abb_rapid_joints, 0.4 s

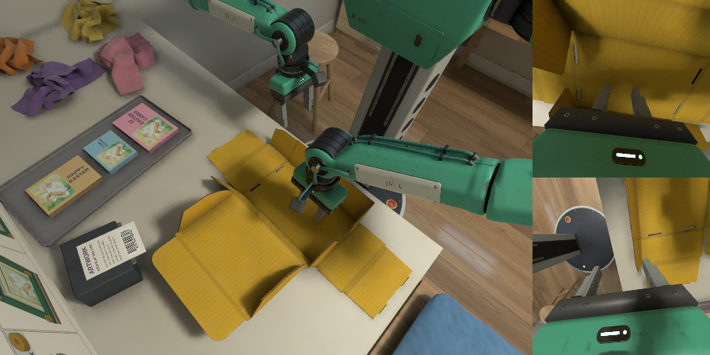R joints 70 36 -90 134 70 -82 8, 355 -64 116, -3 18 -98, 100 -2 -3, 77. L joints 89 32 -118 111 77 -64 81, 489 123 38, 1 0 -100, -2 -100 0, 39. Torso joints 669. Base. Camera 842 288 710, -42 -37 -83, -71 70 5
T_ROB_R: MoveAbsJ [69.9,36.4,-90.4,133.8,70.1,-81.5,8.0], vmax, fine, tool0;
T_ROB_R: g_MoveTo 76.8;
T_ROB_L: MoveAbsJ [89.1,32.0,-117.9,111.2,77.2,-64.1,81.2], vmax, fine, tool0;
T_ROB_L: g_MoveTo 38.8;
Set_torso [668.6];
Set_base [0.0,0.0,0.0];

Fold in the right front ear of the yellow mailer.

T_ROB_R: MoveAbsJ [65.0,34.2,-95.1,134.5,59.9,-80.6,11.4], vmax, fine, tool0;
T_ROB_R: g_MoveTo 61.6;
T_ROB_L: MoveAbsJ [87.1,31.4,-118.3,109.6,75.5,-63.2,82.0], vmax, fine, tool0;
T_ROB_L: g_MoveTo 89.6;
